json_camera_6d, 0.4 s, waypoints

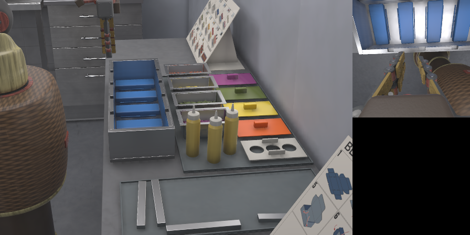R -228 -229 1572, 1 87 49, 12 49 -87, 29. Base. Camera 749, 1 -88 -47
{"arm": {"position": [-0.228, -0.229, 1.572], "rotation": [0.993, -0.065, 0.101, 0.120, 0.487, -0.865], "gripper": 0.029}, "base": [0.000, 0.000, 0.000]}

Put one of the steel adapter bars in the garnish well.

{"arm": {"position": [-0.252, -0.209, 1.533], "rotation": [0.993, -0.055, 0.106, 0.119, 0.474, -0.872], "gripper": 0.030}, "base": [0.001, 0.000, 0.000]}
